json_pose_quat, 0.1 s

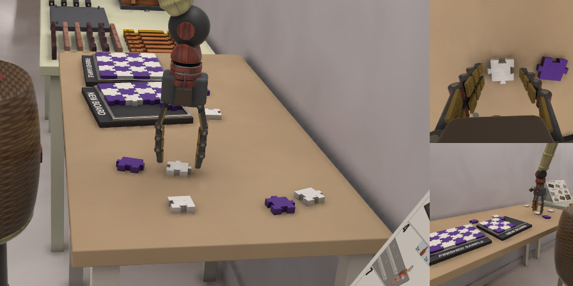R 469 -210 41, 0 0 -100, -95 32 0, 67. Base. Camera 59 -1533 659, 32 86 -39, 95 -31 9
{"arm": {"position": [0.469, -0.210, 0.041], "rotation": [0.000, -0.584, 0.812, 0.001], "gripper": 0.067}, "base": [0.000, 0.000, 0.000]}

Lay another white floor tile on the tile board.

{"arm": {"position": [0.469, -0.211, 0.036]}}
